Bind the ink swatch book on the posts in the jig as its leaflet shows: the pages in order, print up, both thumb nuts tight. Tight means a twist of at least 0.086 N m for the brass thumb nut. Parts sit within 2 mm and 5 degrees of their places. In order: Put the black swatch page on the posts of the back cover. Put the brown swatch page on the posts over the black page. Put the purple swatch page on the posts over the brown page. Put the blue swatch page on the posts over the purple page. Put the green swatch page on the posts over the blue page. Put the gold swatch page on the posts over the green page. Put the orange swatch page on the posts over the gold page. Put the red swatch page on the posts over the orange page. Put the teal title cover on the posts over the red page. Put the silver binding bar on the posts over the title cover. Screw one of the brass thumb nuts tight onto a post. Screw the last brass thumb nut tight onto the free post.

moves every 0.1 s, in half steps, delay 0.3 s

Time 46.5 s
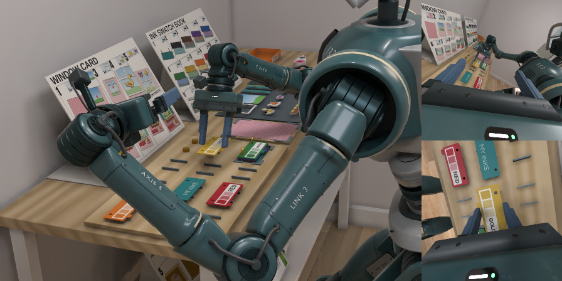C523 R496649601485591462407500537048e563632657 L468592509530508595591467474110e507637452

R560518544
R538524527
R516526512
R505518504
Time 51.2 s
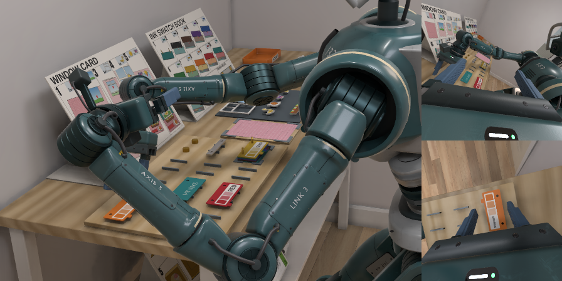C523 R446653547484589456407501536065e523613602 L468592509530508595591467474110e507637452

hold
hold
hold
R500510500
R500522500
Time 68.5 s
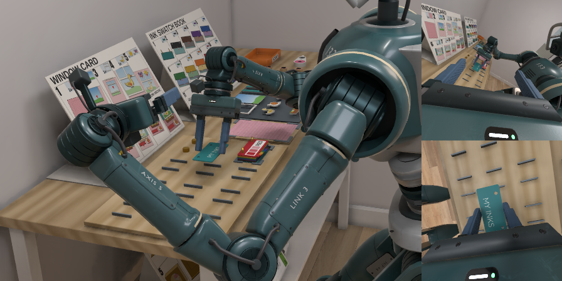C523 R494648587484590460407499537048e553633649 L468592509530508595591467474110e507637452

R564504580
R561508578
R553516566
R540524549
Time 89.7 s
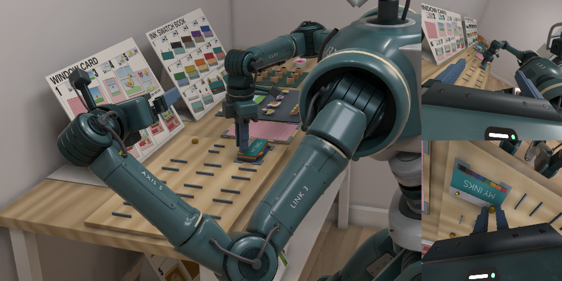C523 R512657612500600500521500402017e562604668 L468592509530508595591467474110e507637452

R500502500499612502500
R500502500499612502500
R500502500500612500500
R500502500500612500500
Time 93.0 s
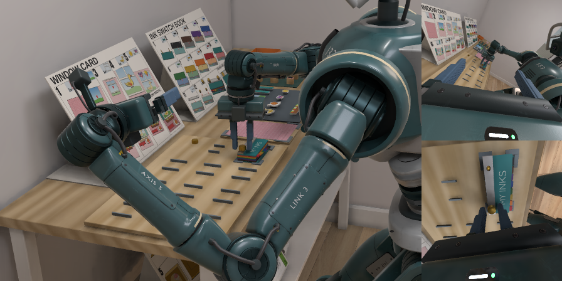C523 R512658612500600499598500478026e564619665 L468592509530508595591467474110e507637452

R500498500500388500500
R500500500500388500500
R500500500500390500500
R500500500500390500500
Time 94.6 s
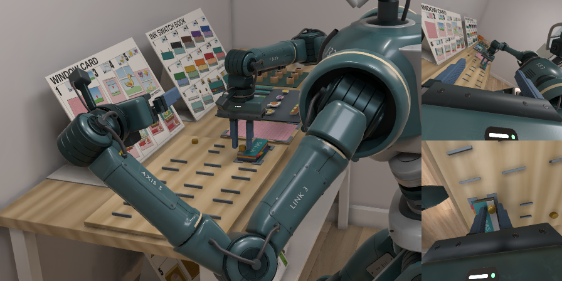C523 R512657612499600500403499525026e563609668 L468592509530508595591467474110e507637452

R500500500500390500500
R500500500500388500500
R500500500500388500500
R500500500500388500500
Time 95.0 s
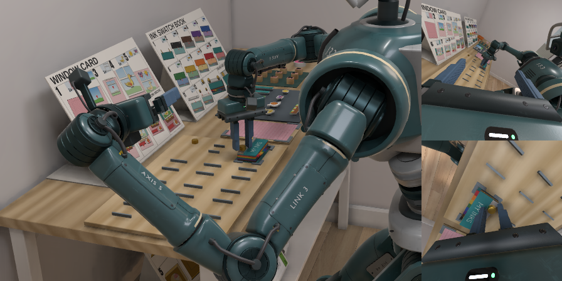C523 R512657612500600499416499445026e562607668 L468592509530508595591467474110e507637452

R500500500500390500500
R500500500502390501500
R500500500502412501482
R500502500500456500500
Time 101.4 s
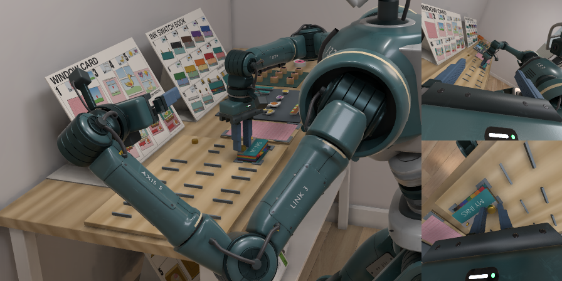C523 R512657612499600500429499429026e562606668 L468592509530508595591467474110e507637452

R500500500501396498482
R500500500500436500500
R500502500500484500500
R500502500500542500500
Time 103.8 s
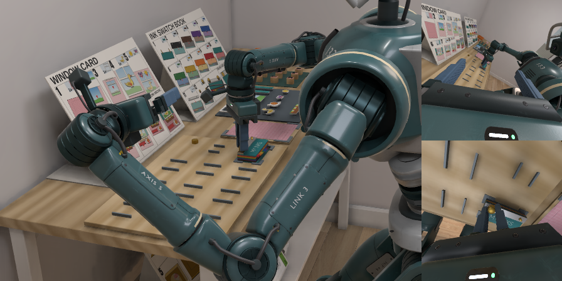C523 R512658612500600500474500597016e563612667 L468592509530508595591467474110e507637452

R500502500500610500500
R500502500500612500500
R500502500500612500500
R498502499499610502500
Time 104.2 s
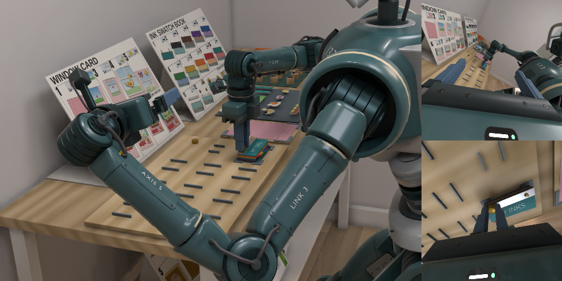C523 R512658612500600500562500579016e563615666 L468592509530508595591467474110e507637452

R498502499499604502500e502508497
R500502500500566500500
R500502500498524499500
hold
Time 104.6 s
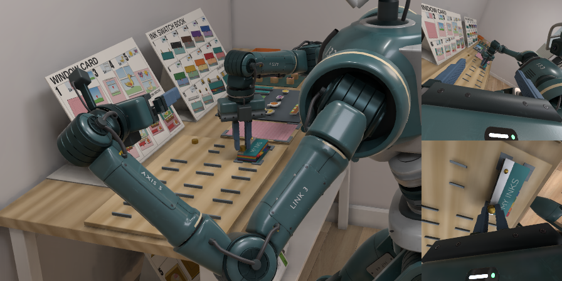C523 R512658612500600500600500508016e563618665 L468592509530508595591467474110e507637452

R500502500500500500500
hold
hold
R500502500500498500515
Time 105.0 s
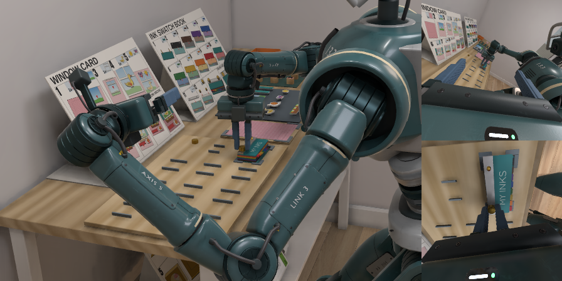C523 R512658612500600499598500478016e563618665 L468592509530508595591467474110e507637452

R500502500500498500510
hold
hold
R500498500500492500500
R500498500500456500500
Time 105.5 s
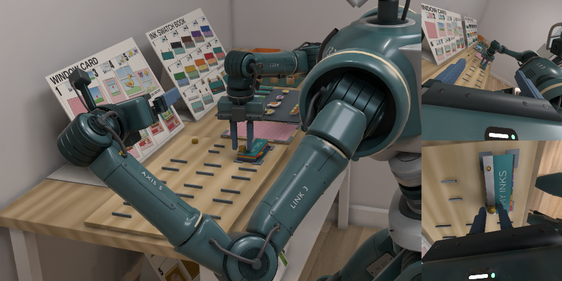C523 R512658612500600499598500479026e564618665 L468592509530508595591467474110e507637452

R500498500500418500500
R500500500500400500500
R500500500500396500500
R498500499500394500500
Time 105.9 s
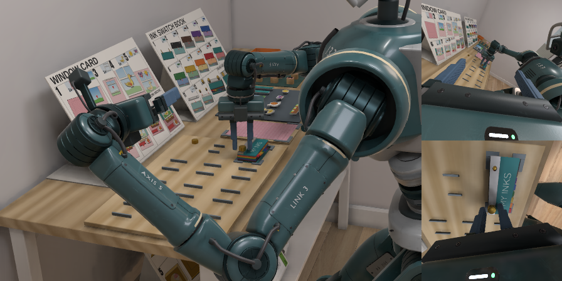C523 R512658612500600499600500501026e563618665 L468592509530508595591467474110e507637452

R500500500500394500500
R500498500500394500500
R500498500500394500500
R500500500500396500500
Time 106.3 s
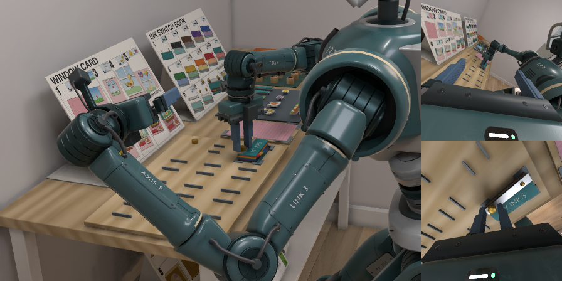C523 R512658612500600500571500570026e563615666 L468592509530508595591467474110e507637452

R499500502500396500500
R500500500500394500500
R500500500500394500500
R500500500500394500500
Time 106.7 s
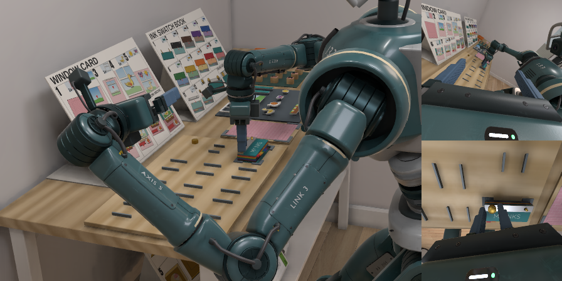C523 R512657612500600500501500600026e563613666 L468592509530508595591467474110e507637452

R500500500500396500500
R500500500500396500500
R500500500500394500500
R500500500500394500500
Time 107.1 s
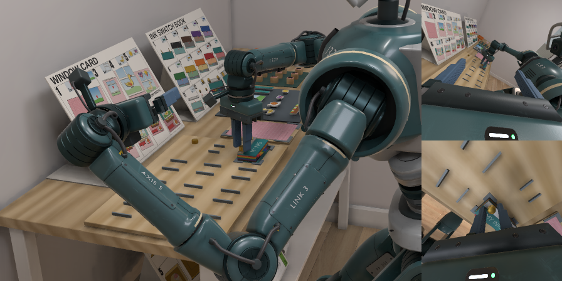C523 R512658612500600500430500572026e562611667 L468592509530508595591467474110e507637452

R500500500500394500500
R500500500500396500500
R500500500500394500500
R500500500500394500500
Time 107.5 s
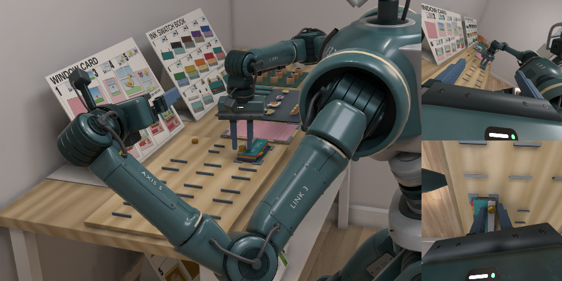C523 R512658612499600500400499502026e562609667 L468592509530508595591467474110e507637452

R500500500500396500500
R500500500500396500500
R500500500501394498500
R500500500501394498500e496484502
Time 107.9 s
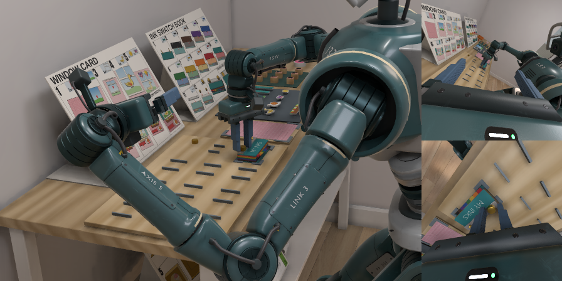C523 R512658612499600499428499431026e563607668 L468592509530508595591467474110e507637452

R500500500500396500500
R500500500500396500500
R500500500500402500482
R500500500500438500500
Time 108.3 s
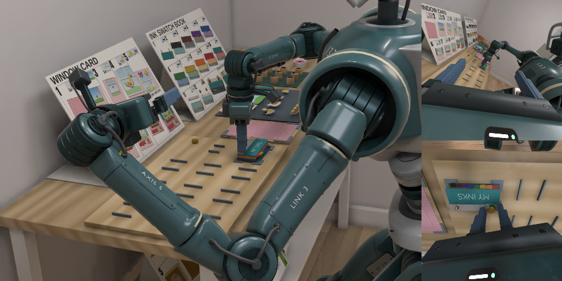C523 R512658612500600499497499400026e562605668 L468592509530508595591467474110e507637452

R500502500500484500500
R500502500500542500500
R500502500500586500500
R500502500500606500500
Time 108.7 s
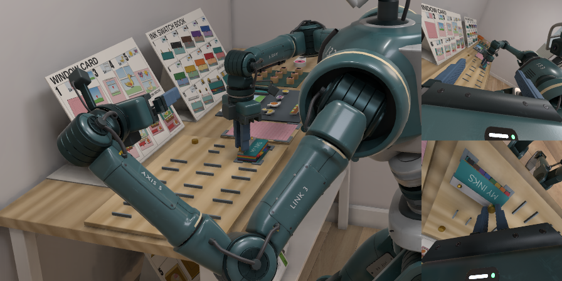C523 R512658612500600499550499414017e562603668 L468592509530508595591467474110e507637452

R500502500500610500500
R500502500500610500500
R500502500500610500500
R500502500500610500500
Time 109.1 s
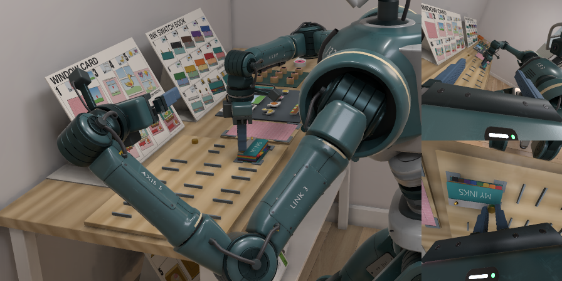C523 R512658612500600499491499400016e562605668 L468592509530508595591467474110e507637452

R500502500500610500500e502502501
R501502498500610500500
R501502498500610500500
R500502497499610502500
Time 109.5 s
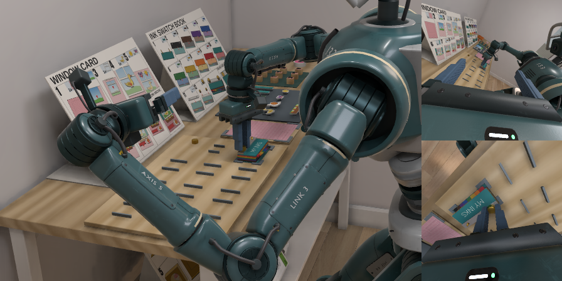C523 R512658612500600500422500438016e562607668 L468592509530508595591467474110e507637452

R498502499499610502500
R498502499500608500500
R498502499500608500500
R498502499499610502500
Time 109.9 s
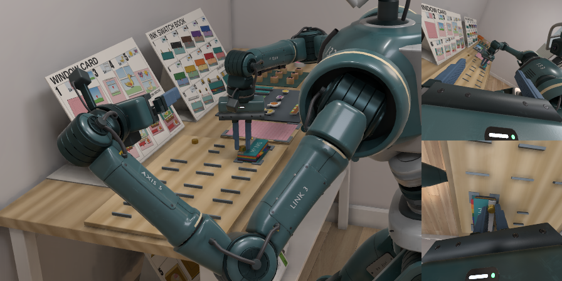C523 R512658612500600500401500515016e562608668 L468592509530508595591467474110e507637452

R498502499499610502500
R498502499500610500500
R498502499500610500500
R498502499500610500500e498508496
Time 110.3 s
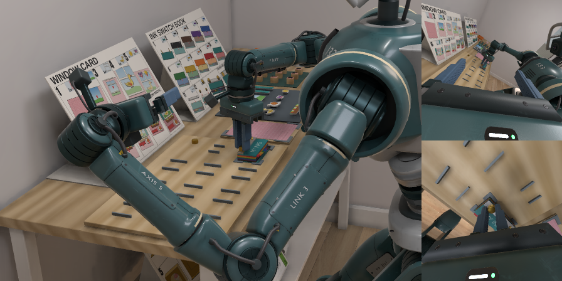C523 R512658612500600500442500582016e563611667 L468591509530508595591467474110e507637452

R498502499500608500500
R498502499500598500500
R498502499500588500500
R498502499500578500500
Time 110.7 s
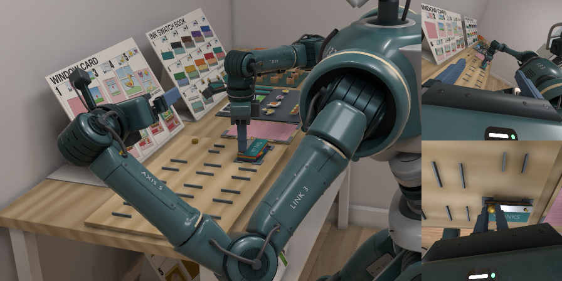C523 R512658612500600500509500600016e563613666 L468592509530508595591467474110e507637452

R500502500499566502500
R500502500499540502500
R498502499500516500500
hold
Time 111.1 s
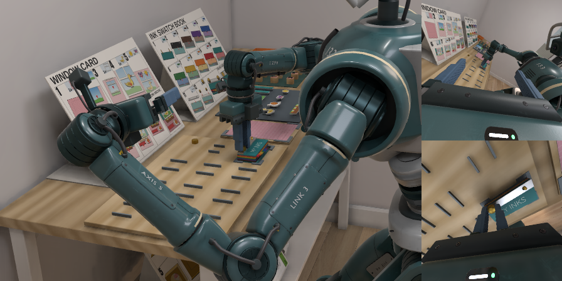C523 R512658612500600499573500569016e563615666 L468592509530508595591467474110e507637452

hold
R500500500
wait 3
R500500500500500500514
hold
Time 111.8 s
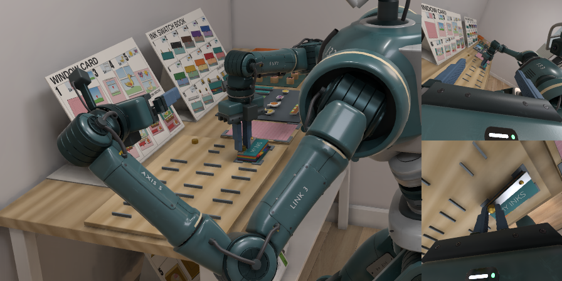C523 R512658612500600499580500559016e563616666 L468592509530508595591467474110e507637452

hold
hold
hold
hold
R497482500500492500500
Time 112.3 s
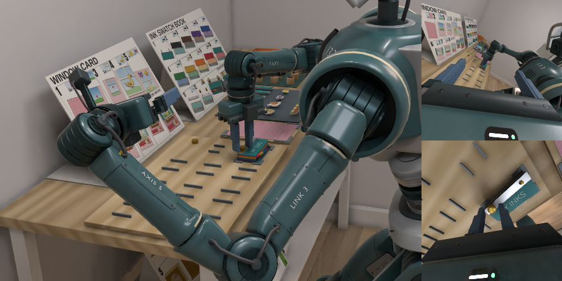C523 R512658612500600499580500559030e563616666 L468592509530508595591467474110e507637452

R494466505500480500500e492468507
R480462520500452500500e491456508
R465472536500426500500e495460509
R454484546500412500500e495474504
R449494549500408500500
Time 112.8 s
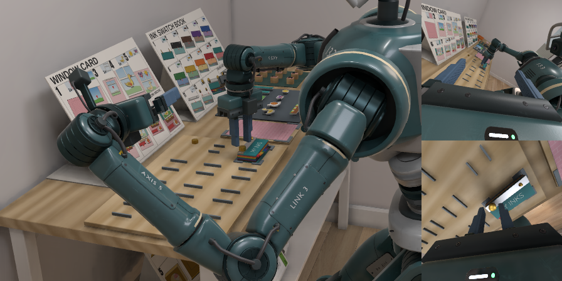C523 R511653613500600500573500568030e562613666 L468591509530508595591467474110e507637452

R449500549500408500500
R449502549500408500500
R449500549502408501500
R449500549502408501500
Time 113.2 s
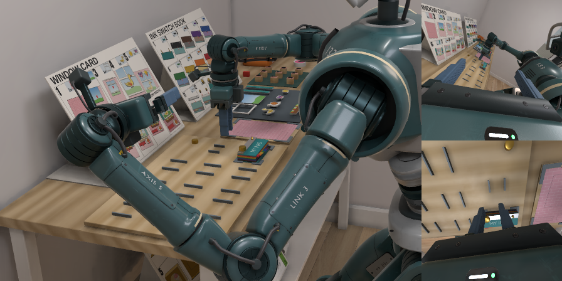C523 R501650622500600499518501598030e561607667 L468591509530508595591467474110e507637452

R449502549500408500500
R449506549500408500500
R456516544500412500500
R463524537499422502500
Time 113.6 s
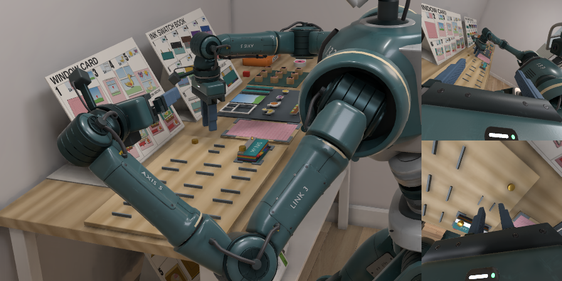C523 R490650633500600500452500588030e558604666 L468592509530508595591467474110e507637452

R477528523499450502500
R493526509502478501500
R499516502
hold
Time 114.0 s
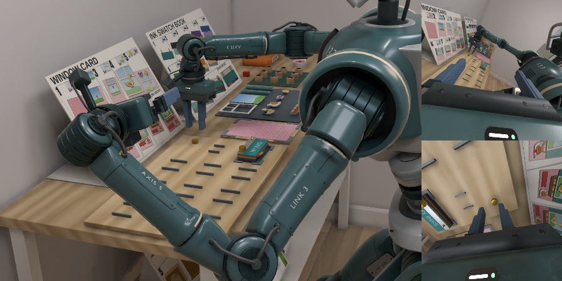C523 R481654642500600499411500546030e554604663 L468592509530508595591467474110e507637452

hold
hold
R500510500
R498522499
R498528499
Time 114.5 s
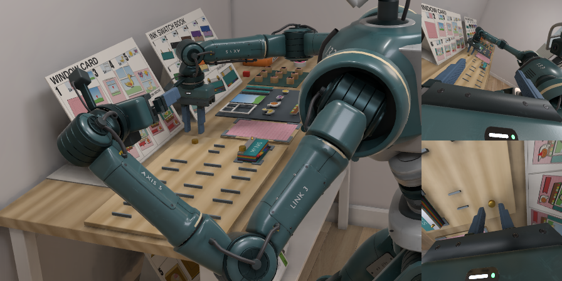C523 R481657642500600500409500541030e553605663 L468592509530508595591467474110e507637452

R500526500
R500520500
R500516500500500500478
hold
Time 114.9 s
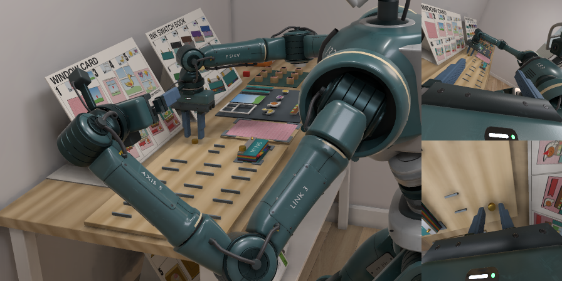C523 R481661642500600500409500541030e553606662 L468592509530508595591467474110e507637452

R502502501
hold
hold
hold
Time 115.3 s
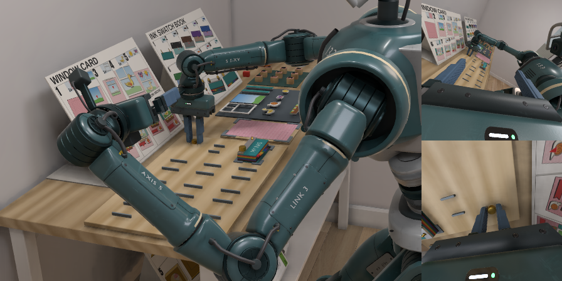C523 R481664642500600500409500542018e553608662 L468592509530508595591467474110e507637452

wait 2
R500478500
R500456500500496500500
R500436500500474500500
R506428499500446500500
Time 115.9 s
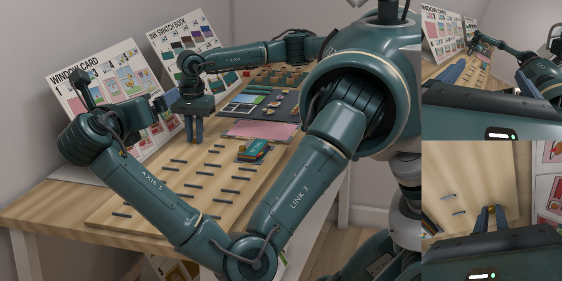C523 R481664642500600500409500541017e553608662 L468592509530508595591467474110e507637452

R523434493498422499500
R544450486498408499500
R560474481501400498500
R568492477501398498500
